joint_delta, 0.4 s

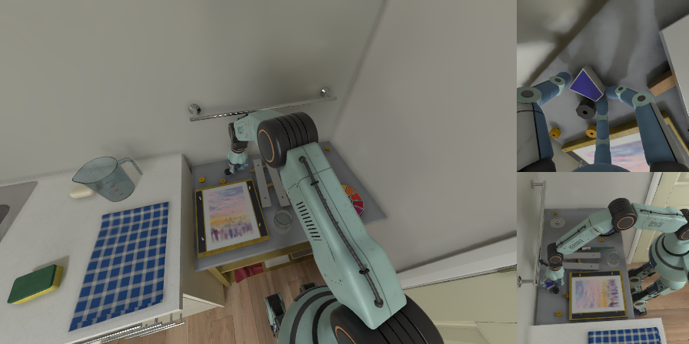R joints -11 53 67 6 44 164, 633 155 18, 12 13 -98, -91 -37 -16, 42, tips 0 -60 146, 12 7 146, -12 6 146. Torso joints 275. Base. Camera 46 191 700, 61 -16 -78, -25 -97 0

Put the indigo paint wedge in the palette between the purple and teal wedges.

R500500501500499500494t500511500i500500500m500500500
